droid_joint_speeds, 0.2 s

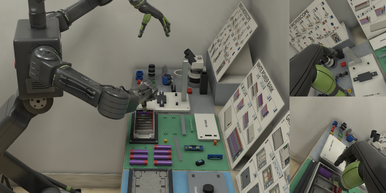R joints 77 49 -97 108 113 -25 -45, 433 -43 839, 8 33 -94, 17 92 34, 13, tips 15 26 124, 16 62 126, 7 45 63, -10 43 56, -22 42 51. L joints 113 28 -80 101 78 -95 71, 490 68 1117, 0 0 -100, -100 0 0, 96, tips 15 12 123, 21 -106 124, 4 -106 125, -13 -107 122, -28 -104 102. Torso joints 354. Base. Camera 112 -1842 1743, 16 89 -43, 98 -17 1

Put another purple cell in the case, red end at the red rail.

[0.02, 0.01, 0.02, 0.01, 0.01, -0.03, 0.01, 0.88, -0.001, 0.007, 0.000, 0.000, 0.009, 0.000, 0.000, -0.005, 0.028, 0.003, -0.012, 0.019, 0.000, -0.008, 0.023, 0.00, 0.00, 0.00, 0.00, 0.00, 0.00, 0.00, 0.00, 0.000, 0.000, 0.000, 0.000, 0.000, 0.000, 0.000, 0.000, 0.000, 0.000, 0.000, 0.000, 0.000, 0.000, 0.000, 0.000, 0.000, 0.000, 0.00]
